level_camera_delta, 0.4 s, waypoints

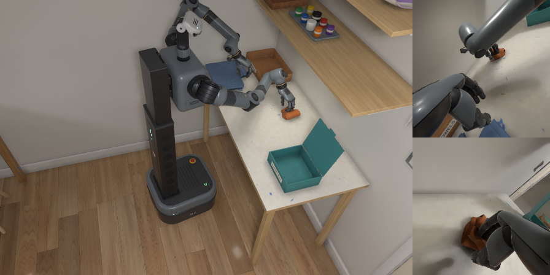R 544 1439 1580, -2 100 0, 68 1 -73, 34, tips 17 22 123, 26 71 125, 6 74 124, -15 71 121. L 275 1340 1765, 0 100 0, -99 0 16, 32, tips 17 -22 124, 26 -71 125, 6 -71 124, -15 -71 121. Base. Camera 1482, 2 74 67, 100 -2 0

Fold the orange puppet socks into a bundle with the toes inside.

R500497500500500500509t500494500i501506500m500506501r499508500 L500500500500500500501t500500500i500500500r500500500 B500500500
